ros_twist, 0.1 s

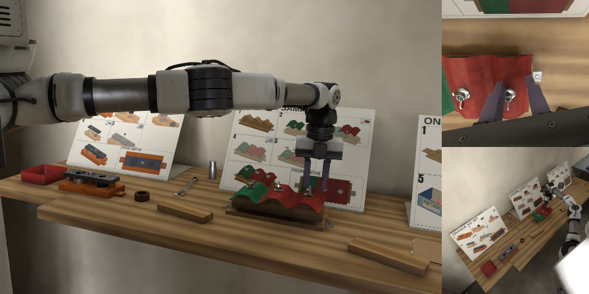R 787 -406 92, -1 0 -100, 37 -93 -1, 31. Base. Camera -139 -675 396, 84 50 -22, 52 -86 3

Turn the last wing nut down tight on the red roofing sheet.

twist: {linear: {x: -0.064, y: -0.075, z: 0.006}, angular: {x: 0.00, y: -0.02, z: 0.25}}
gripper: {position: 0.030}
cmd_vel: {linear: {x: 0.000, y: 0.000}, angular: {z: 0.00}}
